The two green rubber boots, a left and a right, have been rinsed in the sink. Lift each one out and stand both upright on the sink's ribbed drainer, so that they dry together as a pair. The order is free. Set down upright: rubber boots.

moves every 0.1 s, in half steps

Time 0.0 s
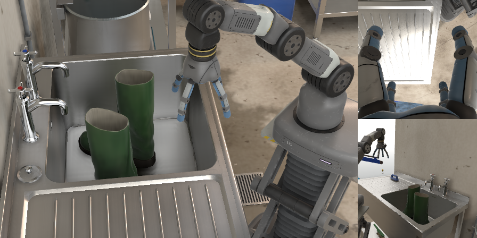C541 R511713514499600500579500439126t500427623i572500623m500572623r428500623e558693548

R501498502
Ri502500499r498500499
Ri509500496r491500496
R501498504i512500494r488500494
Ri519500488r481500488
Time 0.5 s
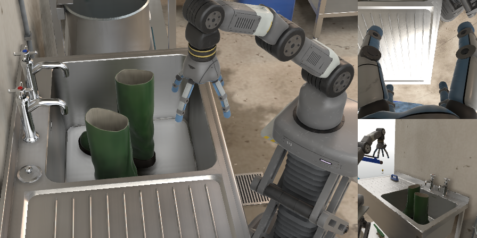C541 R511713514499600500579501439126t500427623i581500619m500572623r419500619e558693548

Ri515500490r485500490
Ri511500492r489500492
R501498502i506500495r494500495
hold
Rt500501500m500499500
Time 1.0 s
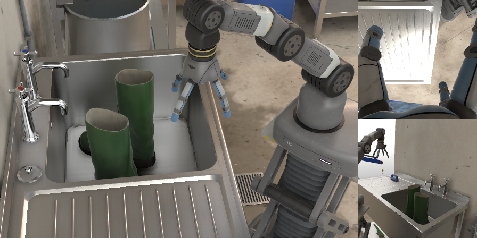C541 R511713514499600500579500439126t500427623i595500609m500572623r405500609e558693548

R493504510500498500500t500512500m500488500
R482516523498496501500
R470532540500492503500t500511499m500490499
R457544556501490504500t500507499m500490499
R444554569501486504500t500506500m500489500
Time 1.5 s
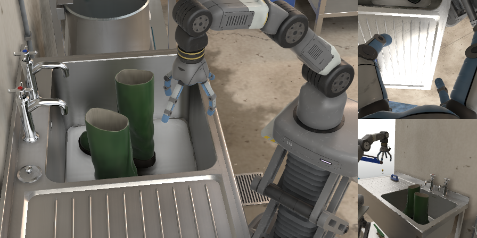C541 R503721524497600500583502444100t500443623i596500609m500556623r404500609e560688554

R434564576502484506500t500505500m500488500
R429572582502482506500t500506500m500488500
R427574586500480507500t500507500m500488500
R425574590502480509500t500508500m500488500
R425574590503480508500t500508500m500488500
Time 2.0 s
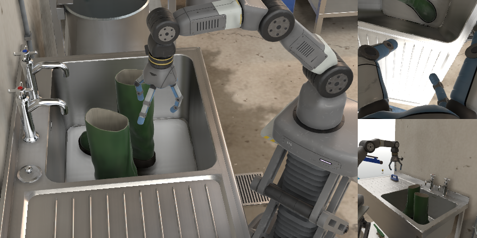C541 R486739543493600500591507458076t500451623i596500609m500541623r404500609e554689564

R425574587503480508500t500508500m500488500
R427572583503482508500t500509500m500488500
R434566576503484508500t500512500m500495500
R441560568502486506500t500512500m500495500
R454546556502488506500t500512500
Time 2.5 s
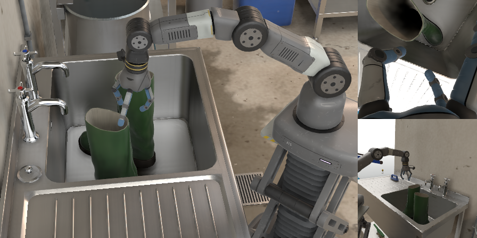C541 R466759566487599501596513475045t500469623i596500609m500527623r404500609e542702571

R466534542501492504500t500504499i499500501m500490497r501500501
R481518524502496503500t500514494i496500503m500475489r504500503
R493506510501498502500t500505499i500500501m500493498r500500501
R501498502t500513496i497500503m500487494r503500503
Rt500495503i503500498m500514505r497500498
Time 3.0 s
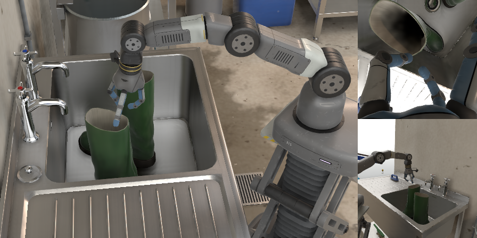C541 R462763570485599501596514478014t500483620i594500610m500510618r406500610e538708574

hold
R501504502i502500498m500514505r498500498
R500512500499500498500
R500526500498500497500
R498540501496500495500t500501500m500500501
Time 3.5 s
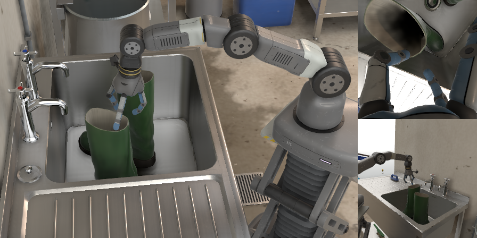C541 R462766570487599501597513478037t500475623i595500610m500525623r405500610e537709574

R498552501498502494500t500505500m500496500
R498558501499502496500m500495500
R500558500498500497500t500504500m500495500
R503556500t500504500m500495500
R503544500500500500500t500504500m500495500
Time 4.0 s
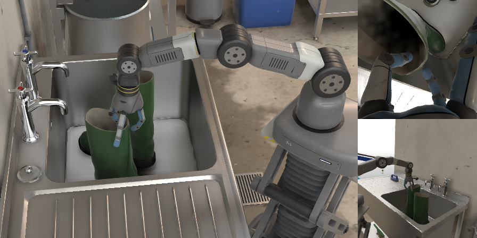C541 R461783570491600499597509477024t500481623i594500610m500519623r406500610e534717574

R501530502t500504500m500495500
R501516502t500504500m500495500
Rt500504500m500495500
Rt500504500m500494500
Rt500504500m500499499
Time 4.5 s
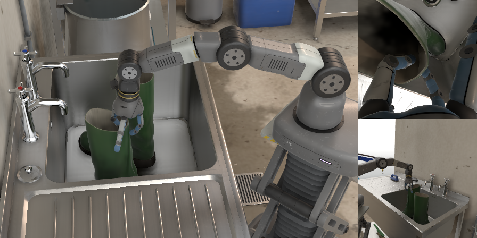C541 R461786570491600499597509477013t500487623i594500610m500514624r406500610e533718574

Rt500504500m500500499
Rt500504500m500500499
Rt500505500
Rt500505500
Rt500505500
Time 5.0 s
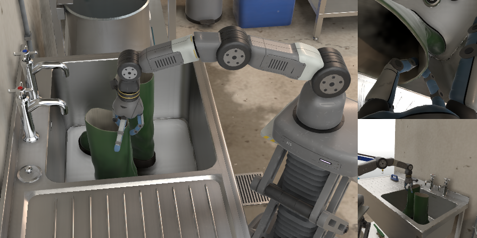C541 R461786570491600499597509477007t500494623i594500610m500515624r406500610e533718574

Rt500501500m500498499
Rt500509493i501500499m500482490r499500499
Rt500521483i498500501m500467475r502500501
Rt500528473i496500504m500459459r504500504
Ri495500504m500461461r505500504
Rt500526475i495500503m500461461r505500503
R501486502t500526476i496500503r504500503e500490500
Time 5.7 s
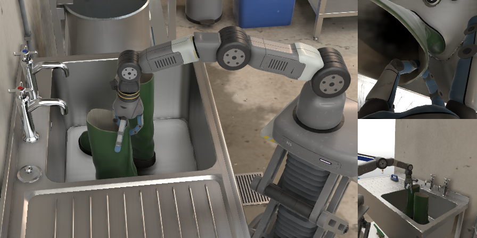C541 R461787570491600499597509477001t500497621i588500615m500511622r412500615e533719574

R501472502i495500503r505500503e500474500
R501454502i494500503r506500503e500456500
R503440500i497500502r503500502e502448499
R504428499i496500502r504500502e503444500
R504432499i495500502r505500502e503448500
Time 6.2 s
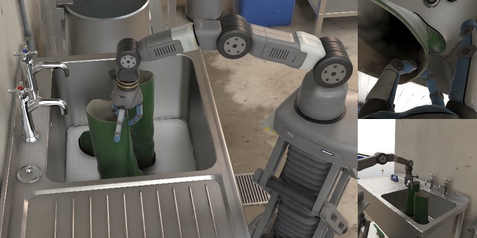C541 R461777570491600499597509477001t500497621i583500619m500511622r417500619e534708574

R503446500i497500502r503500502e500456500
R503454500i496500502r504500502e500458500
R503454500e500456500
R504452502i499500500r501500500e500456500
R504452502i499500500r501500500e500458500
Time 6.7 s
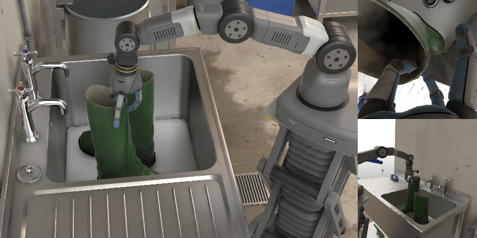C541 R461765570491600499597509477001t500497621i577500622m500511622r423500622e534696574

R503462500e500462500
R503478500e497476500
hold
hold
hold
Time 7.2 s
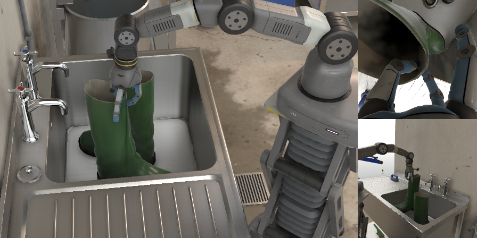C541 R461760570491600499597509477001t500497621i576500621m500511622r424500621e533691574

hold
R507458500502496503500
R512424499504492505500
R516392495504490505500
R520372490502492506500
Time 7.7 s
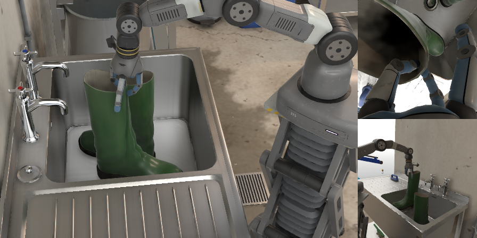C541 R462747570489599501598511482001t500497621i576500621m500511622r424500621e537683574

R524358485500496507500
R529354479498504507500
R535356467492522506500
R540364453486538505500
R545382437481554504500
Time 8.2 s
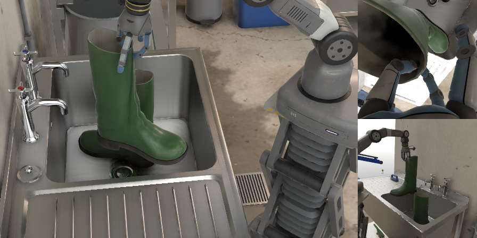C541 R469711562482598498594516469001t500497621i576500621m500511622r424500621e546669571

R550402426477566502500
R554424411474572499500
R557442399473576497500
R558464386472578496500
R557478379472578496500
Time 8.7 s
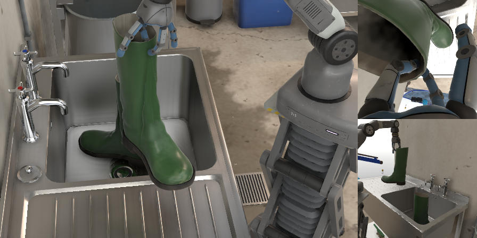C541 R481695539478597489560504420001t500497621i576500621m500511622r424500621e556660563

R556492374472578493500
R556502374471576491500
R555514375470576490500
R551522381470576490500t500525477i499500500m500461460r501500500
R545528392469576488500
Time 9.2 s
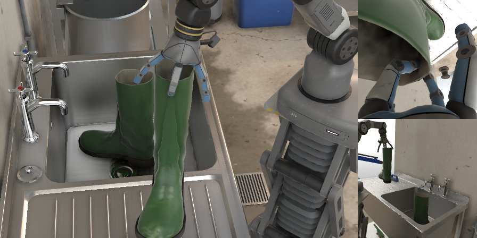C541 R497698501475595480486476404000t500498620i576500622m500511622r424500622e565659552

R540530409469576488500
R533532426469576485500t500524479m500460459
R526532441468574484500
R518528454468570484500t500523480m500460458
R517524465471564484500
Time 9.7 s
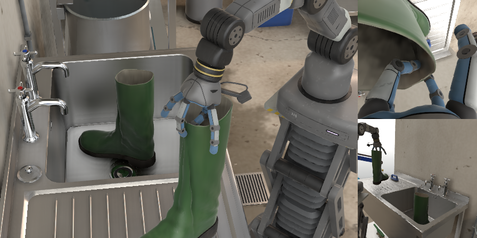C541 R504708481471592473427461444000t500498620i575500622m500512623r425500622e568660546

R512518479476552488500m500460456
R507510490481538491500
R504500499489520495500
hold
hold
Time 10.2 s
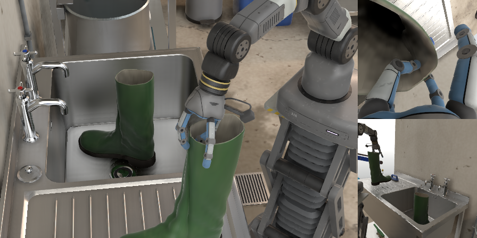C541 R506712477470590469412461473000t500498620i575500622m500512623r425500622e569660545

R501492504498500501500
hold
hold
Rt500522481m500460455
hold
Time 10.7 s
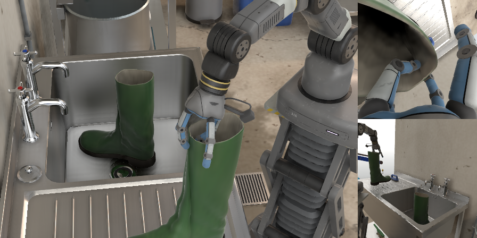C541 R506712477470590469412461473000t500498620i575500622m500512623r425500622e569660545

R502492506
R502490509
hold
R501490504
hold
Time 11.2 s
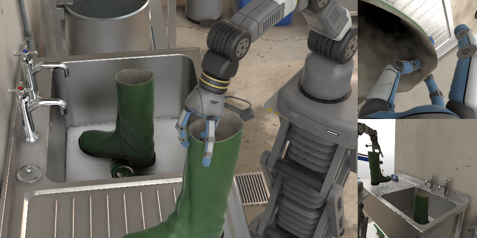C541 R506711477470590469412461473000t500498620i575500622m500512623r425500622e569659546

R502492503
R504494505
R502498506t500522482m500460454
R501502504
R501504504
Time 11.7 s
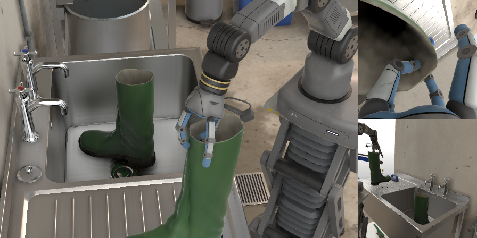C541 R506712477469590469412461473000t500498620i575500622m500512623r425500622e569659546

R502504503
R502504503
R501504504
R501504504
R501504504t500521483m500460453
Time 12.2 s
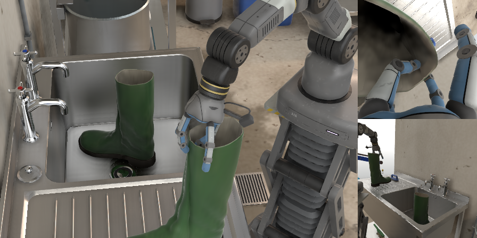C541 R506715477470590469412461473000t500498620i575500622m500512623r425500622e569660545

R502504503
R502494503
R502492503
hold
R501494504
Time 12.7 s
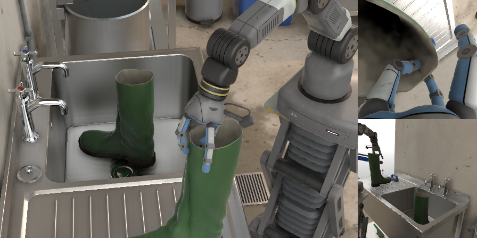C541 R506715477470590469412461473000t500498620i575500622m500512623r425500622e569660545

Rt500520484m500459452
hold
hold
R497496500
R489500495
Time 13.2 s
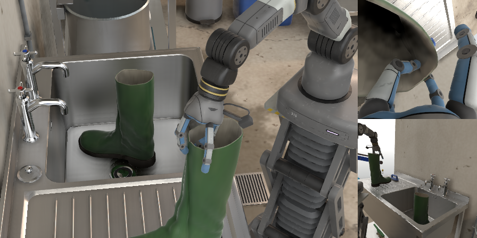C541 R505716477469590469412461473000t500498620i575500622m500512623r425500622e569660545

R482502493
R481504491
R483504490t500520485m500459451
R484504492
R488502494
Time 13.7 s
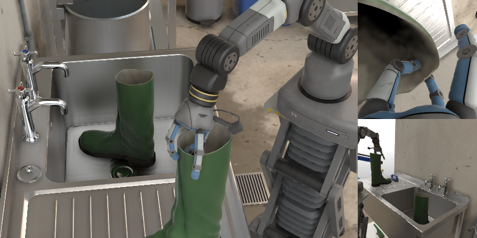C541 R501717474470590469412461473000t500498620i575500622m500512623r425500622e565665542

R494502499
R500500503
hold
Rt500518487m500459454
R498504501t500509494m500474481
R497504500t500499500m500500501
